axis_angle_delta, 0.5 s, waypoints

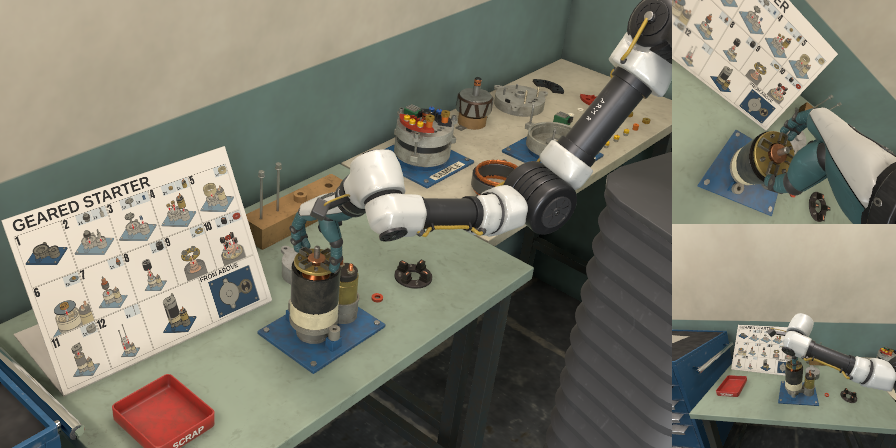R 537 -351 181, 0 0 -100, 25 -97 0, 63, tips 16 8 125, 23 88 125, 6 84 125, -10 43 56, -22 42 51. Base. Camera 1197 760 1107, -44 -71 -56, -86 50 5

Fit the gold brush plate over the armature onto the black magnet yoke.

position: 0.0 0.0 -1.1; gripper: 4.8; thumb: 0.0 1.2 -0.1; index: -0.1 -0.8 0.0; middle: 0.0 -0.5 -0.1; ring: 0.0 0.0 0.0; little: 0.0 0.0 0.0
base: 0.0 0.0 0.0
